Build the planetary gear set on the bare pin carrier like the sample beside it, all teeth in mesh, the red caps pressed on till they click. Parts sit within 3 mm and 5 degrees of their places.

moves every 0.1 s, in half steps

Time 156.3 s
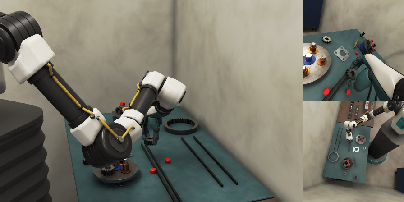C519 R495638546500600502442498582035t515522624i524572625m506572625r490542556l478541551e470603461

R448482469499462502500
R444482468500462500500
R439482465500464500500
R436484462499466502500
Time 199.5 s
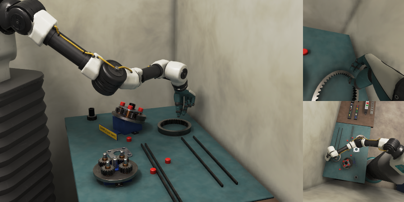C519 R528649633494599491545511589019t515529624i523563625m506563625r490540566l479539559e460588563

hold
hold
hold
hold
hold
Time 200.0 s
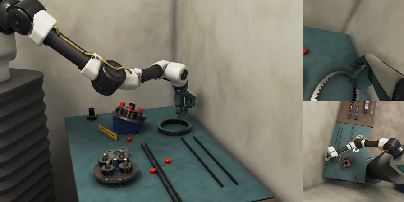C519 R528650633495599491545511589019t515529624i523563625m506563625r490540566l479539559e460589565

R496496498
hold
hold
hold
R496510498
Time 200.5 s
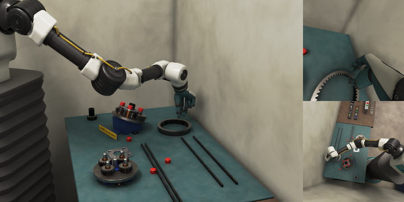C519 R528650633495599491545510589019t515529624i523563625m506563625r490540566l479539559e460589565

R495526497499500497500
R494534499
R496530500
R497520501
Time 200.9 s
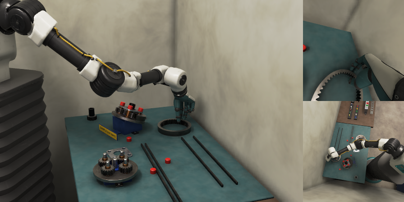C519 R528655633496599490545510589019t515529624i523563625m506563625r490540566l479539559e458591567

R498516499
hold
hold
R496498498
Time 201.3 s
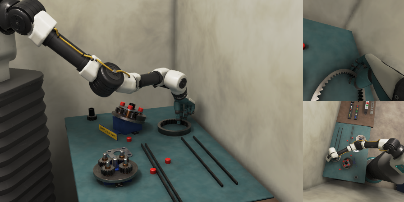C519 R528658633496599491545510589019t515529624i523563625m506563625r490540566l479539559e458591568

Ri500501500
hold
Rt500505500i500496500m500496500
hold
Rt500505500m500496500
Rt500504500i500496500m500496500
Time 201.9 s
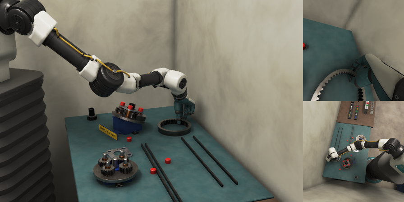C519 R528658633496599491545510589010t515534625i523559625m506559625r490540566l479539559e458591568

Rt499500500i500496500m500496500
Rt500501500i501500500m501500500
Rt502520493i499492497m500492496r500500499l500500499
Rt505538480i497483492m499484490r500500497l501500497
Rt507547469i495476488m498478486
Rt507545470r500500497l501501497
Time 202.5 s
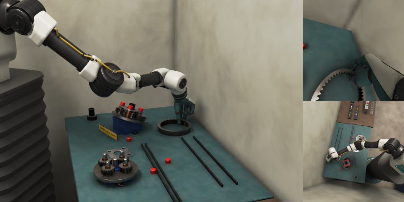C519 R528658633496599491545510589006t516537624i524557625m507558624r490540564l479539557e458591568

R497494501497500501500t507545471m497477487r500500497l501500497
R497488501494500504500i495476488l500500498
R499478502489500506500r500500497l500500498
R499468502483500508500
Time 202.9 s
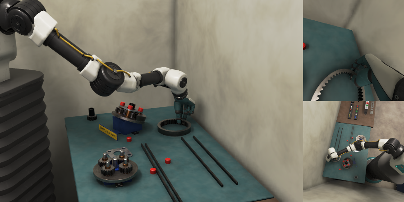C519 R528657633494599487545514588006t516537624i523557625m507558625r490540560l479539554e458591570

R490450507483494508500t507545470m498477486r500501497l500501498
R478428510489484506500
R467418514492472503500
R461418513495464502500r500501498l500501499
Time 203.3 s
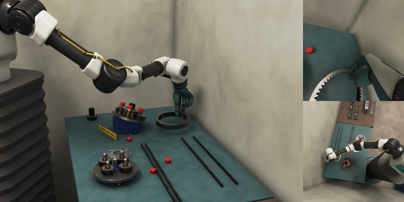C519 R525647635492598480536522591006t516536624i523557625m506558624r490541558l479540552e460588571

R458434514495462502500
R458446514496460500500
R460456515496460500500r499501499l500501499
R458458514495462502500
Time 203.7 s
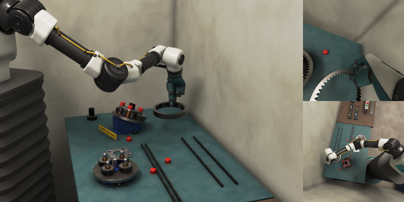C519 R518638638498597477511523597006t516536624i523557625m506558624r490542556l478541551e461587569

R458458516495464502500
R456456515496468500500
R456456515496474500500
R457458513496480500500
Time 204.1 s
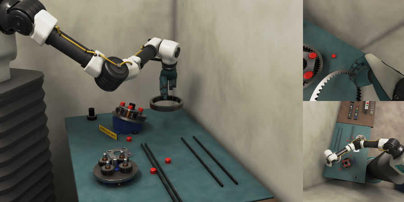C519 R511631641503597476490524597006t516536624i523557625m506558624r490542556l478542551e462586570

R465466510496486500500
R480478506
hold
R496492498
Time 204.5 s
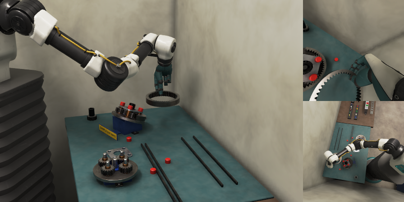C519 R507628642505597476484525596006t516536624i523557625m506558624r490542556l478542551e461586570

R496492498496500500500
hold
hold
B500500499
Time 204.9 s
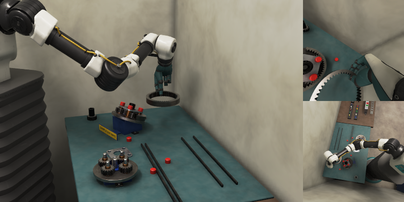C519 R507628642504597475484525595006t516536624i523557625m506558624r490542556l478542551e461587571

R496492498495500497500 B497503492
B493509479
R494488495496500498500 B487515464
B483521451
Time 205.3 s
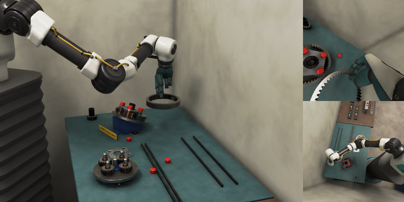C519 R507629633503596474489526596006t515536624i523557625m506558624r490542556l478542551e457587563

R490486493 B479526440
B476530433
B475532427
B475533425
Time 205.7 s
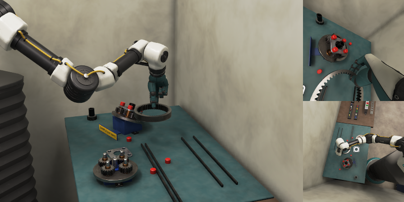C519 R498628597498597474508526596006t516536624i523557625m506558624r490542556l478542551e436587539

B476532428
B477530432
B480526439
B483521450
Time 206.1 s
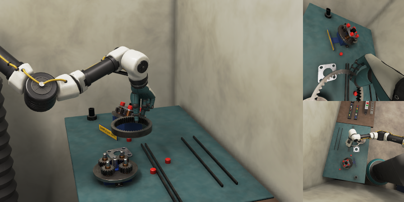C519 R483628563493597475527526593006t516536624i523557625m506558624r490542556l478542551e412587519

R502494501496500500500 B487515465
B492509479
hold
hold
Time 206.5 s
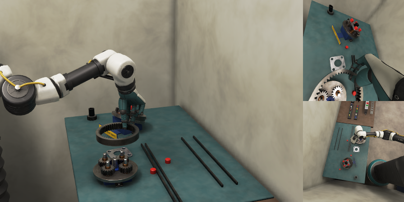C519 R476628551492597476534526590006t516536624i523557625m506558624r490542556l478542551e402587513

hold
hold
hold
Rt506547470i496477489m499478487r500501500
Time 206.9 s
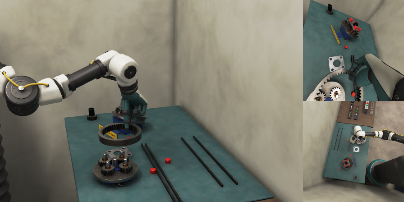C519 R478628552491597475533526591006t516536624i523557625m506558624r490542556l478542551e402587513

hold
hold
hold
R488496492497492501500
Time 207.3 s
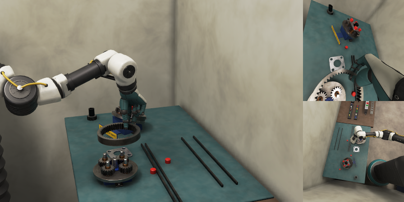C519 R477628552492597475533526591006t515536624i523557625m505557624r490543556l478542551e402587513

R476500485496486500500
R469502477495478502500
R467504476495472502500
R469504477497464503500
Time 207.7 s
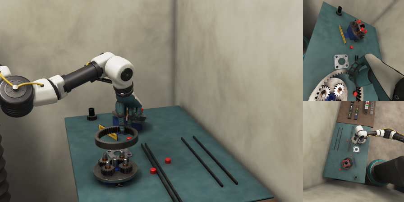C519 R473630549495596474521527594006t515536624i523557625m505557624r490543556l478542551e400585507

R470504479495460502500
R472504480495458502500
R472506480495460502500
R472508480495462502500
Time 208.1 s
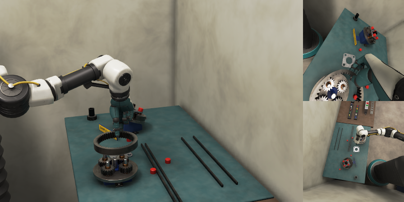C519 R468632544501596472495528596006t515536624i523557625m505558624r490543556l478542551e399584503

R470510479495464502500
R472518480496470500500
R477526483496478500500
R485532491496488500500
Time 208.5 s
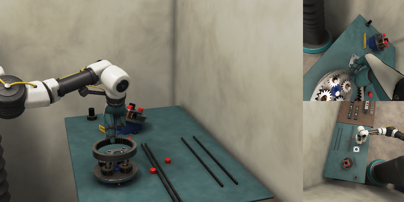C519 R464637541507596472476529593006t515536624i523557625m505558624r490543556l478542551e397584501

R493530497496494498500
R496518500
hold
hold
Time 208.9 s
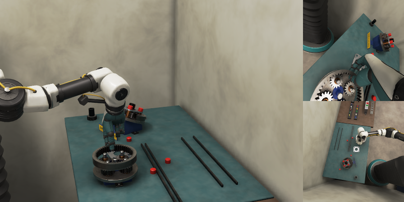C519 R463643540508596472473529592006t515536624i523557625m505558624r490543556l478542551e396586502

hold
R497494501492502498500
R500496504486506496500
R501498507485508495500
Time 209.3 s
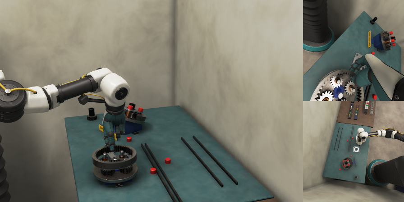C519 R463643540508594468476533591006t515536624i523557625m505558624r490543556l478542551e396588504

R501498507486506496500t506547469
R499500502490504498500
R497502501
R496502498
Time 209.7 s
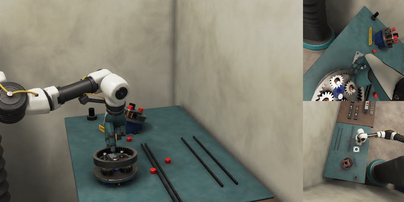C519 R464645540507593464478536591006t514536624i523557625m505558624r490543556l478542551e395590507

R498502499
R497498497498500499500
R497494497501500498500
R497490497504500500500
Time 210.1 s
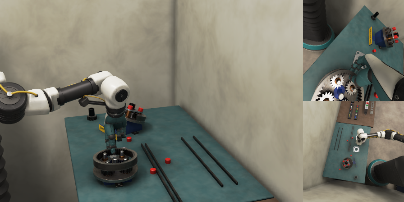C519 R464646540507594466478535591006t514536624i523557625m505558624r490543556l478542551e395590506

R496490498506500501500
R498490499506500501500
R498492499506500501500
hold
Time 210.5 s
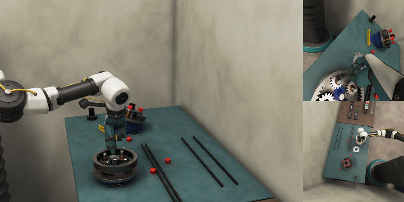C519 R464646540506596472478529593006t514536624i523557625m505558624r490543556l478542551e395588504

R497492501
hold
hold
hold
R497502501
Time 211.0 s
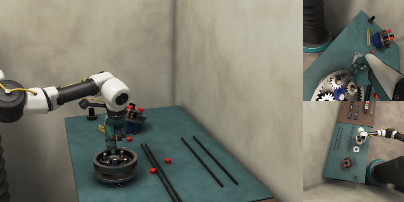C519 R464646540506596472478528593006t514536624i523557625m505558624r490543556l478542551e395588504

R496510500
R497514503
R497508501
R497502501
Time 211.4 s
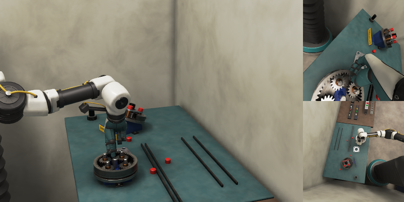C519 R464649540506596472478528593006t514536624i523557625m505558624r490543556l478542551e395589505

R497494501496498498500
hold
hold
hold
R497496501500500500500t502527489i498488495m500488495
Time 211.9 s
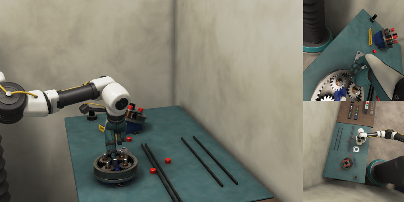C519 R464650540506596472477528593006t514536624i523557625m505558624r490543556l478542551e395590506

Rt500501500i500499500m500499500
Rt500498500i500502500m500502500
Rt500497499i500504500m500505500
Rt500497499i500504500m500505500
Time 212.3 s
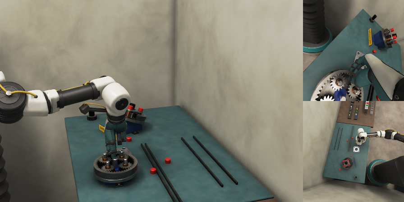C519 R464650540506596473477528593012t515533625i523560625m505560625r490543556l478542551e395589506

Ri500503500m500503500
Ri500500499m500499500
Rt500498500i501500500m500499500r500498504l500498504
R497488501t500499500m501500500r500499504l500499503
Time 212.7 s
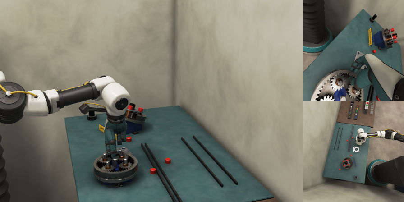C519 R464650540506596473477528593017t514530624i524562625m505562625r490542558l478541553e395590506

R497472501r500498507l501498506
R496454500t501501500i500501500l501500503
R496442500r500500503l500500503
R497438501r500500502l500500502
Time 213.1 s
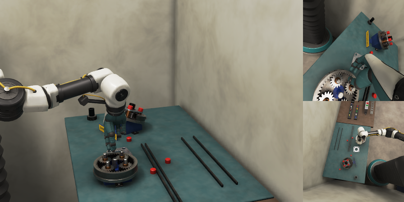C519 R464641540506596472477528593017t515531624i524563625m506562625r490541563l478540557e396586502

R497444501r500500502
R497458503m500501501
Rr500500502l501500501
Rr500500501
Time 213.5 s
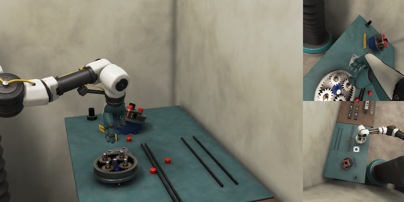C519 R464635540506596472477528593017t515531624i524563625m506563626r490540566l479540559e397582499

Rl500499501
Rl500499501
hold
hold
hold
R499496502
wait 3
R491498520t500494501i500506501m500506500
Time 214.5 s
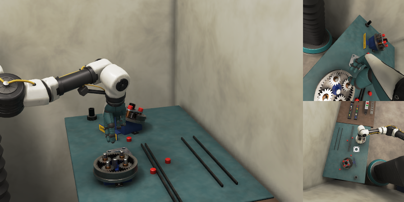C519 R464635540506596472477528593017t515531624i524563625m506563626r490540566l478539560e397582499

R484498543502500501500
R477498569i500505500
R472498584504500500500
R467498599506500501500
